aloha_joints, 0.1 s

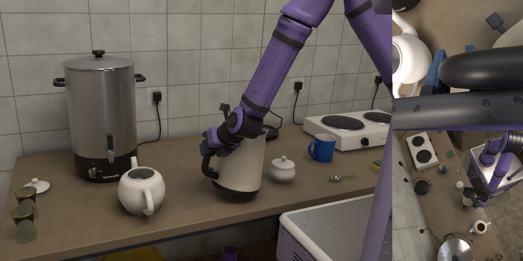R joints -60 31 0 128 -121 34 174, 602 377 174, 71 25 -66, 11 -96 -24, 23. Camera -309 763 611, 87 -33 -36, -35 -94 2
[-1.039, 0.538, -0.005, 2.228, -2.117, 0.599, 3.037, 0.25]

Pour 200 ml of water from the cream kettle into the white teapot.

[-1.078, 0.500, -0.041, 2.217, -1.974, 0.576, 2.854, 0.00]
